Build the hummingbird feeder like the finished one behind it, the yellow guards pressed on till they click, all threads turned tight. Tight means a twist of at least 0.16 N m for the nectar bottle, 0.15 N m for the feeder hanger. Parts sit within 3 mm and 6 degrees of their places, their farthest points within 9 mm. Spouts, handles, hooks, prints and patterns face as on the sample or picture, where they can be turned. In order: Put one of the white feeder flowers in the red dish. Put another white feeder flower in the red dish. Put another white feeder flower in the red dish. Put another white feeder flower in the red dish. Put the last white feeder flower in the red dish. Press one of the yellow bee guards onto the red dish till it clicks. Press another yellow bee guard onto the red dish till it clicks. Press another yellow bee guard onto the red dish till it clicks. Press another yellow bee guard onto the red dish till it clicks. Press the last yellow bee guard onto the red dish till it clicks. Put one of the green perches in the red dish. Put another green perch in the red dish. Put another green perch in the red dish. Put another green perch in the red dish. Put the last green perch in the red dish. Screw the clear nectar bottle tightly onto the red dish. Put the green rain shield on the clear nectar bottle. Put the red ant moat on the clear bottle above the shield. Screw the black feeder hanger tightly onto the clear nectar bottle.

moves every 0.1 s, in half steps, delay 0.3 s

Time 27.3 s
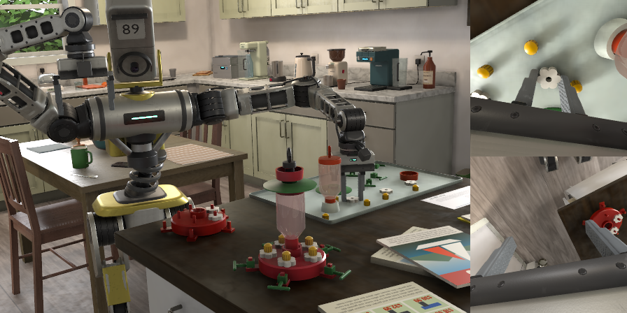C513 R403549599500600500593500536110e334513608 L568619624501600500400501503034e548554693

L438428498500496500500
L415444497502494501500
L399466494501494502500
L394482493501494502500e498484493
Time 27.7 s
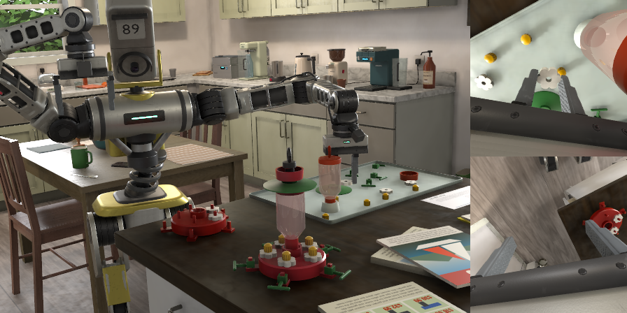C513 R403549599500600500593500536110e334513608 L560604624501600499400501500034e547551695

L392492492499494502500e497480489
L390498491500494500500
L389500487502494501500
L391500479499494502500
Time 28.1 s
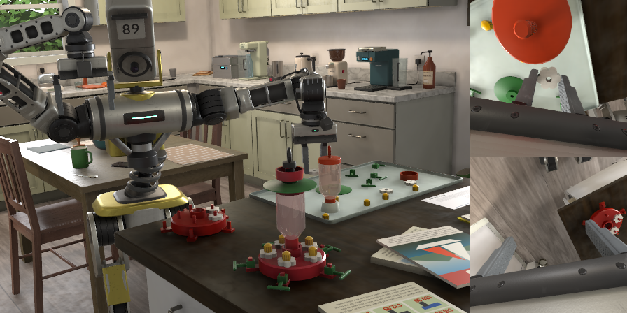C513 R403549599499600500593500536110e334513608 L538599622501600499400501495034e547548694

L393502474499494502500
L394500470499494502500e480464427
L395500466499494502500e471460418
L399500461499494502500
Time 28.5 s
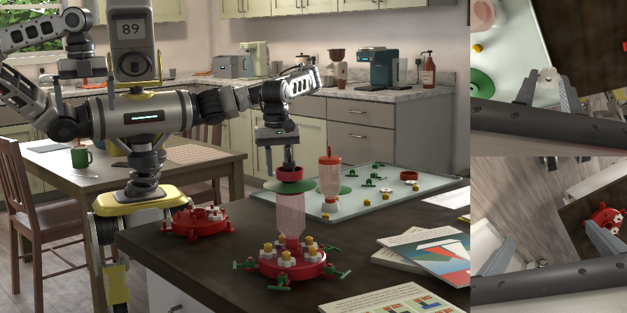C513 R403549599499600500593500536110e334513608 L514599618501600500400501491034e545543683

L401500455499494502500
L403500449500494500500
L403504447500496500500
L405508448499496502500e434484415
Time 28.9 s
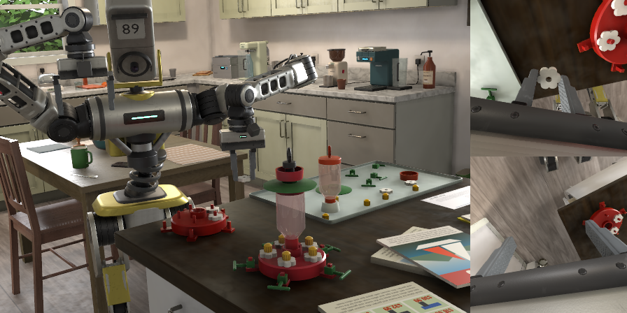C513 R403549599499600500593500536110e334513608 L491599610501600500401501486034e538535664

L410516452499494502500
L422522455498494499500
L447528469
L474530484499498502500
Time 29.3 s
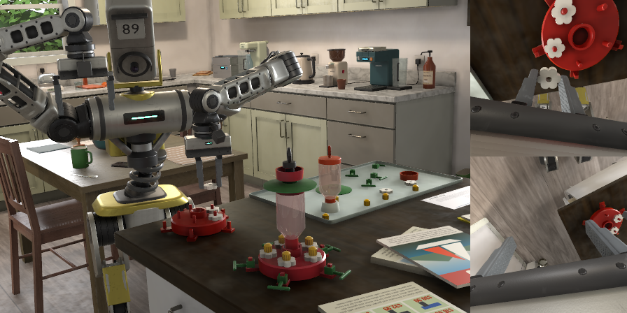C513 R403549599499600500593500536110e334513608 L470601598501600500402501482034e523532645

L493520496499498502500
hold
L500500500
hold
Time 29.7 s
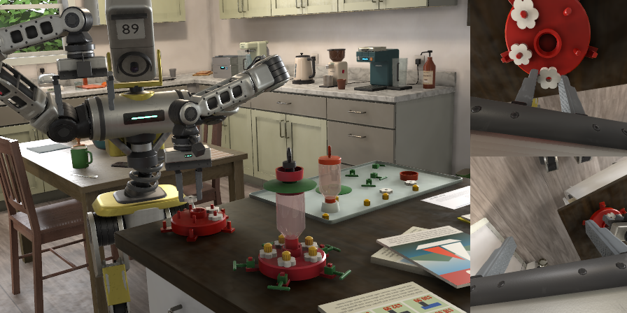C513 R403549599499600500593500536110e334513608 L462607594500600500402500480034e517534638

hold
L500506500
L500514500500498500500
L500520500
L500520500
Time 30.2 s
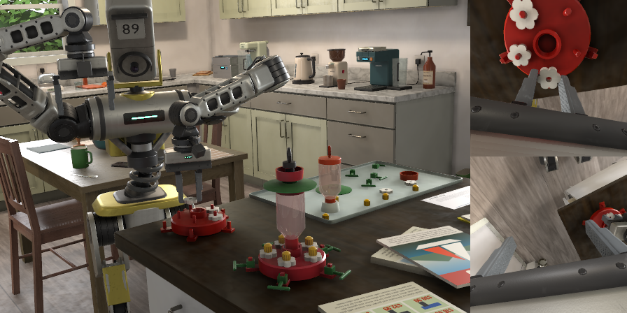C513 R403549599500600500593500536110e334513608 L462607594500600500402500480034e517534638

L500524500
L500518500
hold
L500502500
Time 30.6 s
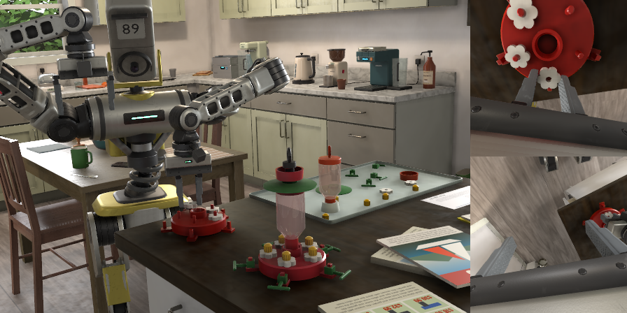C513 R403549599500600500593500536110e334513608 L462611594501600500402500480034e517536637

hold
hold
L500500500500500500510
L500500500500500500506
hold
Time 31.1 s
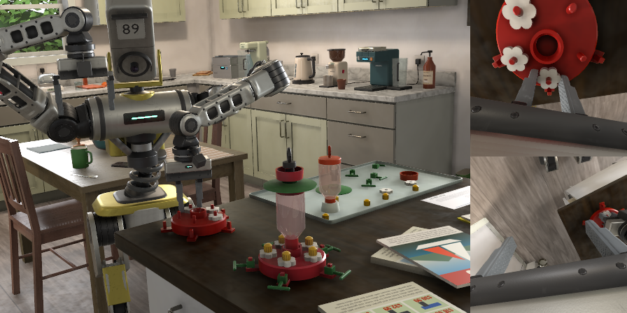C513 R403549599500600500593500536110e334513608 L462613594500600500402500479034e517537636

hold
L500492500
L500478500
L510468503
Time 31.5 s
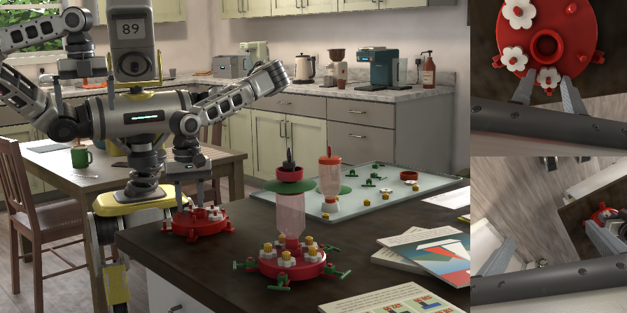C513 R403549599500600500593500536110e334513608 L462613594500600500402500479040e517537636

L527466508
L549470517
L573476527
L591482532500500500506e557496568
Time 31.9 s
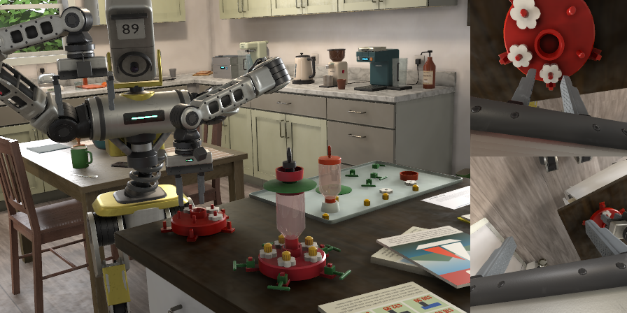C513 R403549599500600500593500536110e334513608 L465607595500600499402500479040e519534639

L598488534e558502576
L598492534e554510577
L598494534
L598496534
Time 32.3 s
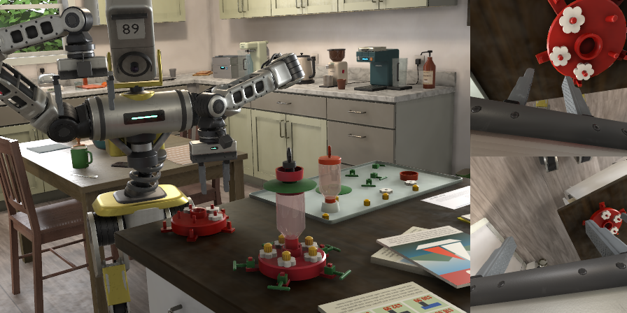C513 R403549599500600500593500536110e334513608 L483602601500600499402500479046e532534654

L598498534
L598498534
L598498534
L598498534e518522566
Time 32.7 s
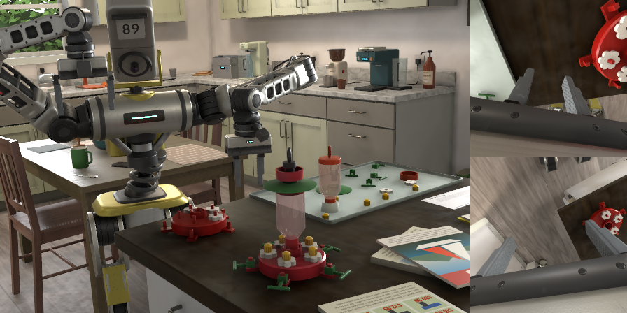C513 R403549599500600500593500536110e334513608 L505602609500600499402500480046e542539671

L598500534e512520562
L599500532
L601502533
L600502535
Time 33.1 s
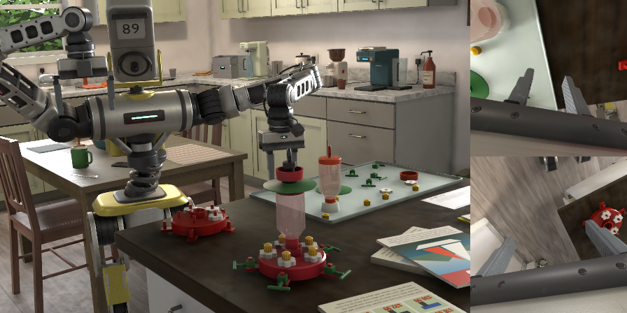C513 R403549599500600500593500536110e334513608 L527601617500600499402500480046e546544687

L598502534
L598504534
L598506534
L599508532
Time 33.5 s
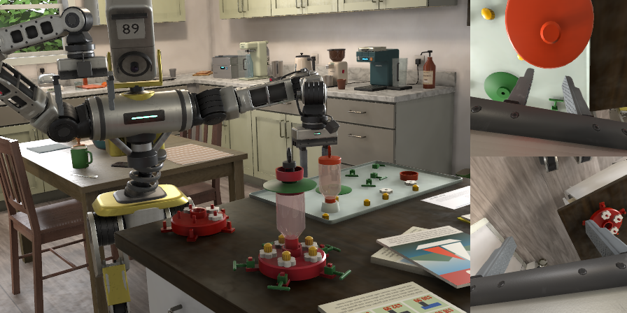C513 R403549599500600500593500536110e334513608 L549601624500600500402500479046e547550697

L599510532e498498506
L598516534e500498500
L597518532
L591528532501498498500
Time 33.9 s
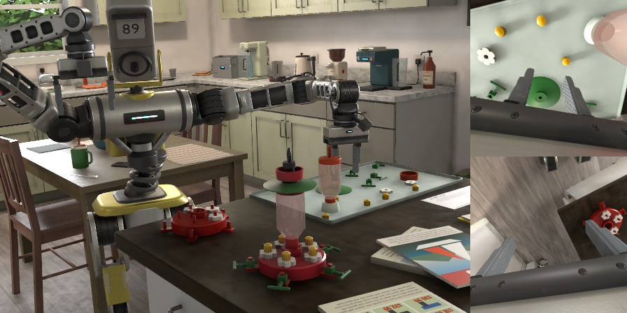C513 R403549599500600500593500536110e334513608 L571603632500600500402500479046e547552700

L582534527
L563538519
L536536511
L513526504
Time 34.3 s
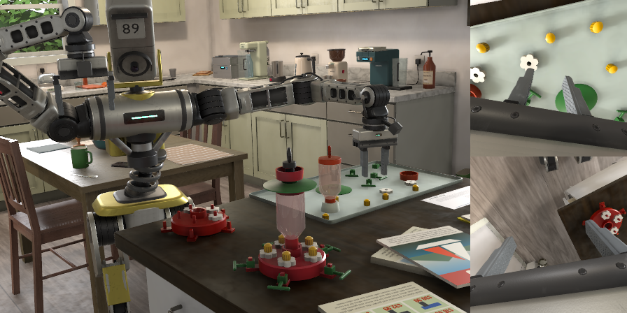C513 R403549599500600500593500536110e334513608 L591609639500600500402500478046e547553697

L504512501
hold
hold
L499510498
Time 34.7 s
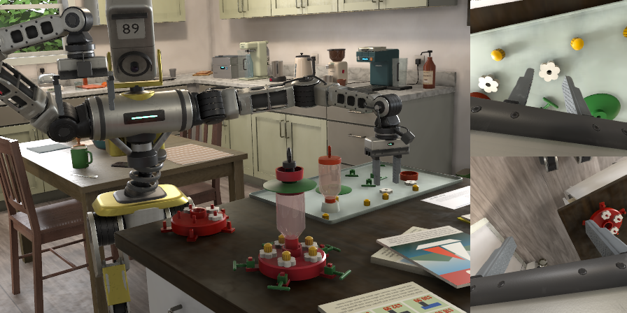C513 R403549599500600500593500536110e334513608 L596615641500600500402500479046e548554695

L497522497
L496526499
L498522499
L500514500
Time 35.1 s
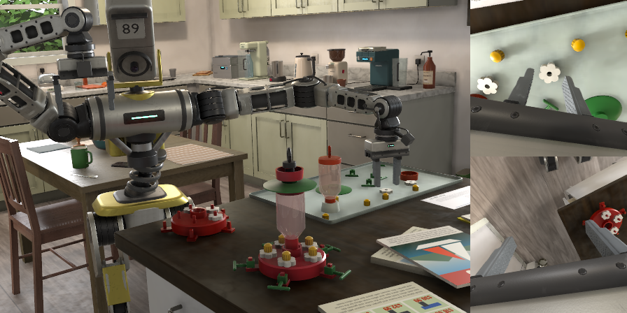C513 R403549599500600500593500536110e334513608 L596617640500600500402500479046e548555694

hold
hold
L500498500500500500485
hold
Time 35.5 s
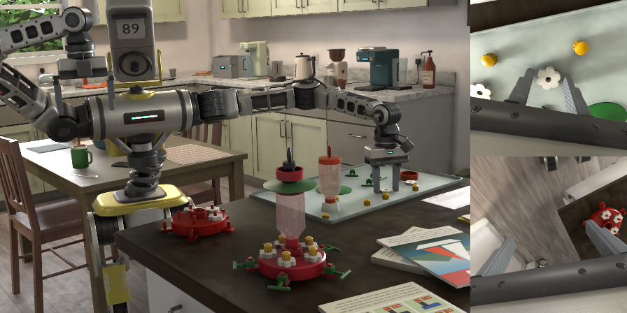C513 R403549599500600500593500536110e334513608 L595620640500600500402500479046e548556694

L500500500
hold
L500500500500500500495
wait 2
L498484499
L494464498
L481442494499504502500
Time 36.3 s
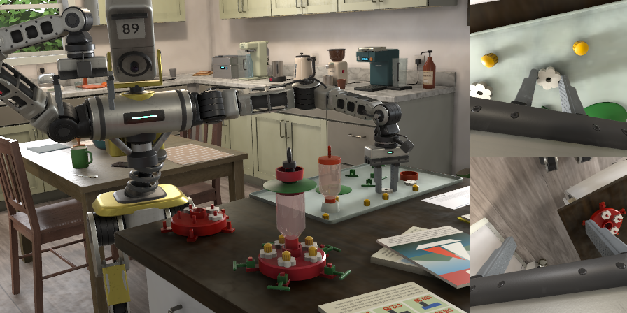C513 R403549599500600500593500536110e334513608 L595620640500600500402500479034e548556694

L462428488
L437432479500504500500
L416448472502506501500e497488518
L405464469502506501500e495486515
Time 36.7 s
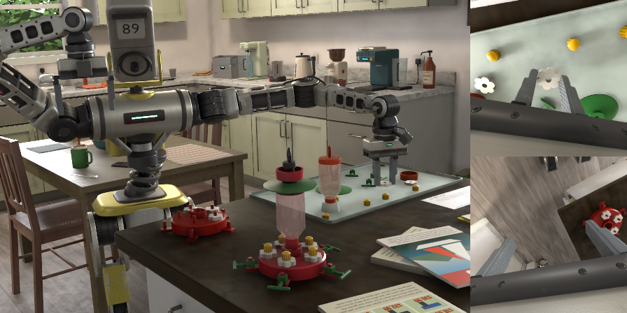C513 R403549599500600500593500536110e334513608 L592611639500600499402500480034e548554697

L399478467500504500500
L397488467499504502500
L395496466499506502500
L396500464501506502500
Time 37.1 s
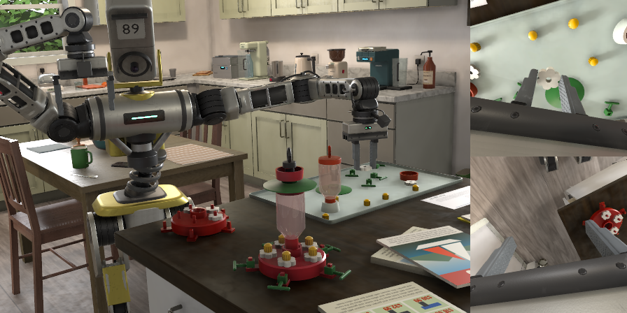C513 R403549599500600500593500536110e334513608 L574600633501600500401501484034e547551700

L397500462501506502500
L398500458499506502500
L400500457e496472457
L401500455499504502500e492466443
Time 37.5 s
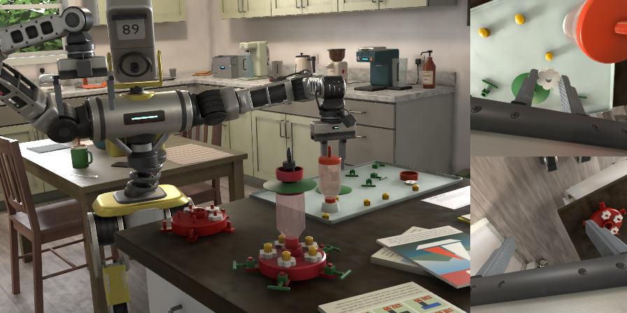C513 R403549599500600500593500536110e334513608 L551599625501600500401501488034e547549696

L404500452499506502500e488468436
L405502448500506500500e484470428
L406500446500506500500e478472422
L408498445e471472418
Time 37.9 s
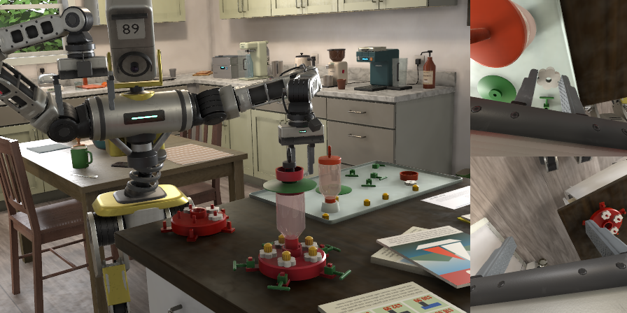C513 R403549599499600500593500537110e334513608 L529599616500600500400500492034e545543684

L411498442499504502500
L412500440499506502500
L412502438498506499500
L414500434498506499500
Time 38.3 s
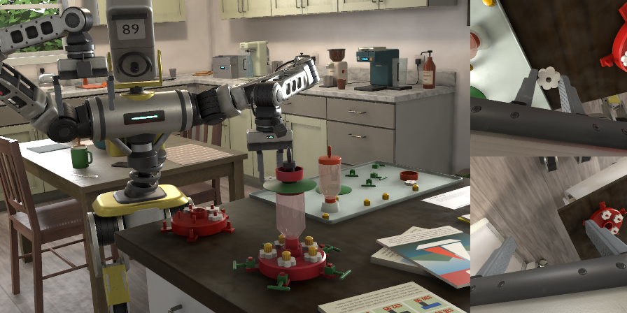C513 R403549599499600500593500536110e334513608 L509599604501600500400501495034e539537666

L414500434499506502500
L415506434499504502500e434496423
L417510435498504499500
L421516438498506499500
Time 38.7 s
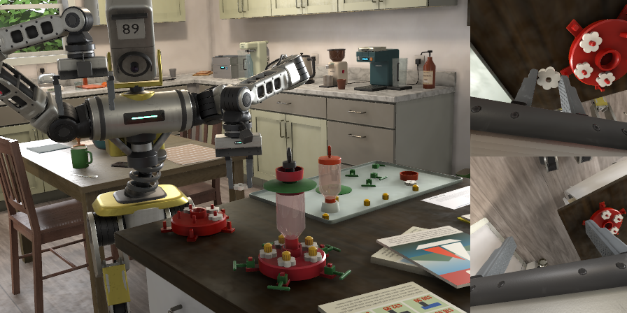C513 R403549599499600500593500536110e334513608 L489599590500600500400500500034e527535647

L429522445
L453528461500504500500
L475528480
L492518493
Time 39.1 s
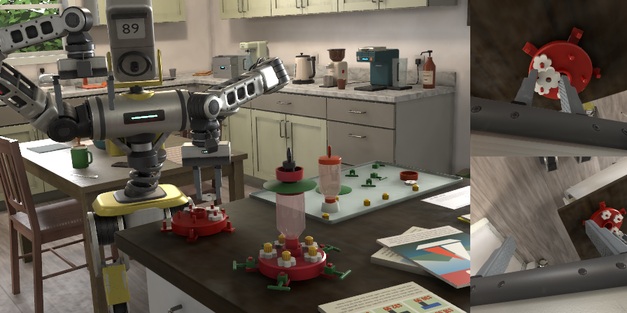C513 R403549599499600500593500536110e334513608 L471602576500600500400500504034e511537632

hold
hold
hold
hold
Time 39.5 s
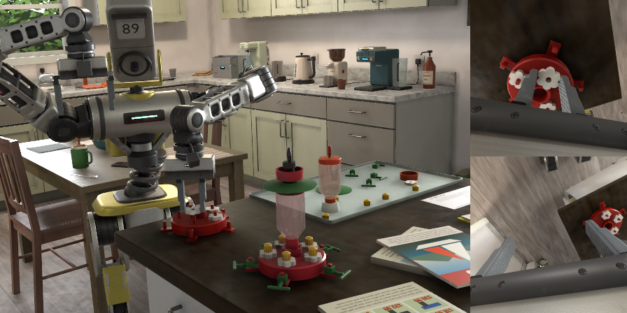C513 R403549599499600500593500536110e334513608 L466606572500600500400500505034e508540629

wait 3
L500506500
L502514501
L502520501500498500500
L500522500
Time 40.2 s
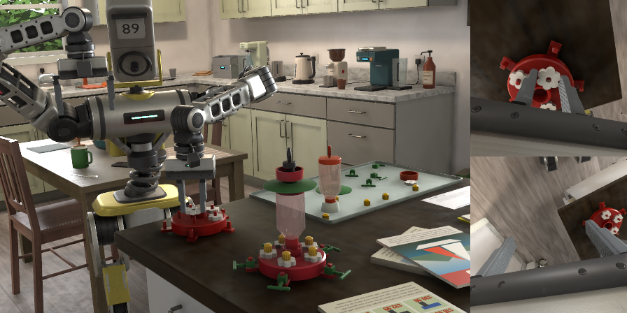C513 R403549599500600500593500536110e334513608 L466607572500600500400500505034e508540629

L500522500
L500518500
hold
hold
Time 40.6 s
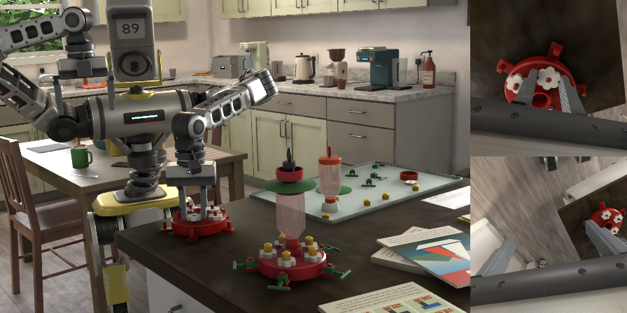C513 R403549599500600500593500536110e334513608 L466611572500600500400500504034e509542629

L498500499
hold
L500500500
hold
L500500500500500500510
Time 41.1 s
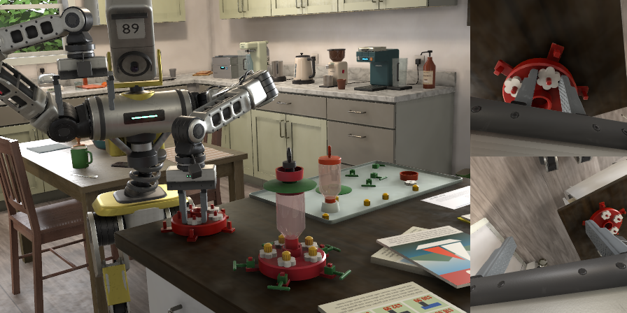C513 R403549599500600500593500536110e334513608 L466613572500600500400500504034e508543628

L500500500500500500505
hold
hold
L500492500
L500476500
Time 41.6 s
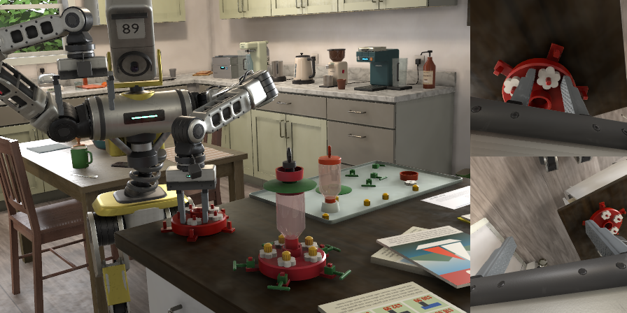C513 R403549599500600500593500536110e334513608 L466613572500600500400500504039e508543628

L508456507500502500500
L525440520500506500500
L546440535502510499506
L564454551504510499500
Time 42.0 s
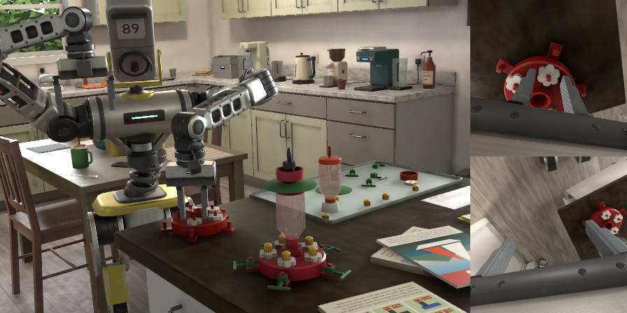C513 R403549599500600500593500536110e334513608 L467608573500600500400500505039e509540630

L577468561504510499500e562478563
L583480565502510499500
L583488565502512499500
L585494566505512497500
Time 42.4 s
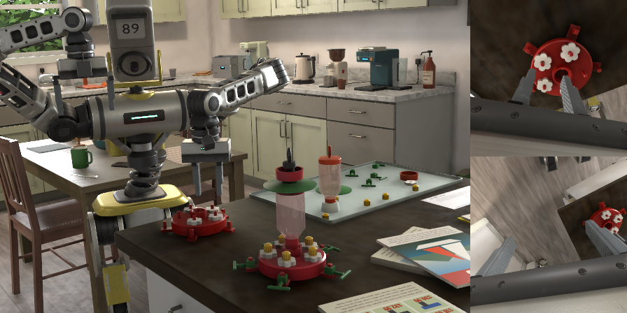C513 R403549599500600500593500536110e334513608 L480597583501600502401501512045e521534641

L586496566505510497500
L585498566504510499500
L585500564504510499500e541512577
L586500562505510497500e535512578
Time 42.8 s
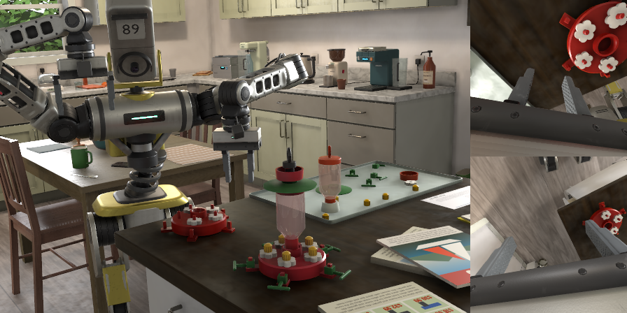C513 R403549599500600500593500536110e334513608 L498595597502600504402501520045e534535657

L586500560505510497500e531520576
L589502558504512499500e527526575
L589502557502512499500e521528573
L592500555503510497500e516530570
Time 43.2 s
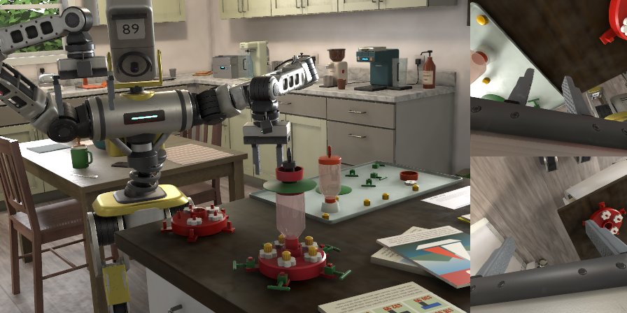C513 R403549599500600500593500536110e334513608 L518595611504600507404502528045e543539675

L592500555505510497500e510528562
L593500551505510497500e506524554
L594500549503510497500
L594500548503512497500
